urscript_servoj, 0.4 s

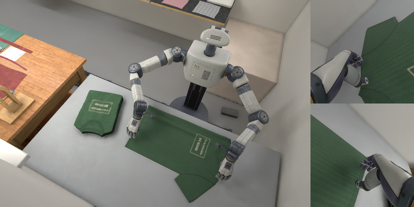R joints 74 45 -74 84 54 -64 43, 687 -259 36, 0 0 -100, 100 -1 0, 46, tips 15 16 124, 21 77 125, 4 77 125, -12 78 122, -27 80 109. L joints 62 48 -54 78 54 -66 24, 691 348 36, 0 0 -100, -100 0 0, 46, tips 15 -16 124, 21 -77 125, 4 -78 126, -13 -78 122, -28 -80 109. Torso joints 582. Base. Camera 1159 61 1299, -50 -20 -84, -42 90 4
servoj([1.2905, 0.7857, -1.2947, 1.4703, 0.9444, -1.1227, 0.7430]) # right
rq_move(133) # right
set_thumb([0.015, 0.016, 0.124]) # right
set_index([0.021, 0.077, 0.125]) # right
set_middle([0.004, 0.077, 0.125]) # right
set_ring([-0.012, 0.078, 0.122]) # right
set_little([-0.027, 0.080, 0.109]) # right
servoj([1.0831, 0.8389, -0.9338, 1.3655, 0.9504, -1.1483, 0.4217]) # left
rq_move(132) # left
set_thumb([0.015, -0.016, 0.124]) # left
set_index([0.021, -0.077, 0.125]) # left
set_middle([0.004, -0.078, 0.126]) # left
set_ring([-0.013, -0.078, 0.122]) # left
set_little([-0.028, -0.080, 0.109]) # left
set_torso([0.582])
set_base([0.000, 0.000, 0.0000])

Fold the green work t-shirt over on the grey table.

servoj([1.2862, 0.7820, -1.2956, 1.4650, 0.9419, -1.1179, 0.7432]) # right
servoj([1.0846, 0.8331, -0.9378, 1.3578, 0.9446, -1.1506, 0.4187]) # left
rq_move(133) # left
